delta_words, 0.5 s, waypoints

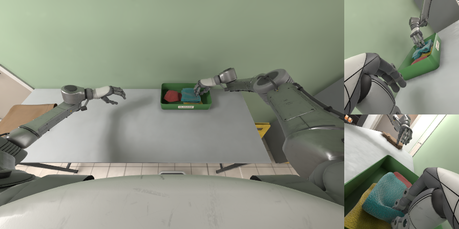R 188 632 583, -34 94 0, -94 -34 1, 5, tips 16 35 135, 26 55 136, 6 57 137, -11 52 131. L -337 574 476, 39 90 21, -80 44 -42, 51, tips 13 -17 134, 24 -84 135, 6 -84 135, -12 -84 132. Base. Head 0 57. Camera 1495, 0 84 54, 100 0 0

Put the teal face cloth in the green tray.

R right 9 down 2 near 1 tipright 6 open 28t499492499i499522500m500518498r500521500 L right 0 open 1t500500500m500500500r500500500 B500500500 E500500
